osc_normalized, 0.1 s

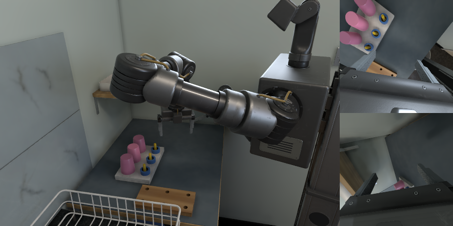R 521 -156 977, 82 27 -50, -47 -15 -87, 110. L 423 166 1042, 13 -16 -98, -79 -62 0, 108. Base. Camera -3 888 1531, 48 -76 -44, -86 -52 -3

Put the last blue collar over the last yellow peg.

done
